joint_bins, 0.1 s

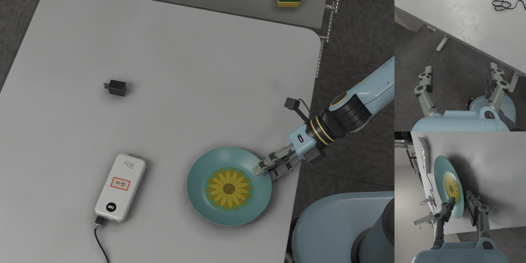R joints -33 -5 97 -39 -12 -51, 314 -243 26, 80 -13 -59, -58 9 -81, 24. L joints -6 9 106 18 -58 163, 480 247 144, 65 -16 -74, -28 -96 -4, 104. Torso joints 589. Camera 744 179 1331, -25 -39 -89, -85 53 0

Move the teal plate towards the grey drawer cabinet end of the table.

128 128 128 128 128 128 0 128 128 128 128 128 128 255 128
